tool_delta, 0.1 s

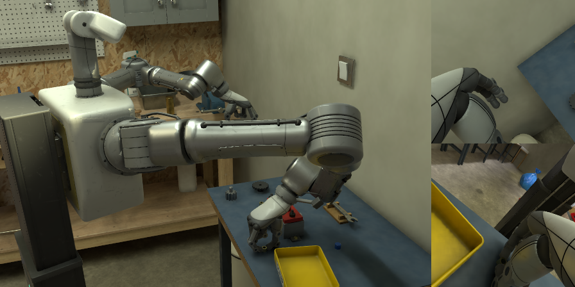R 104 689 941, -7 100 -2, -94 -7 -35, 2, tips 17 37 122, 19 62 124, 7 49 68, -11 47 60. L 69 510 1415, 0 100 0, -96 0 -26, 67, tips 12 -9 134, 26 -92 136, 6 -93 136, -11 -44 71. Base. Camera 692, -1 37 93, 100 4 0

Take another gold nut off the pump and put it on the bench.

R500500501500500500501t500499500i500501500m500499500r500500500 L500500500500500500499t500500500i500500500m500500500r500500500 B500500500
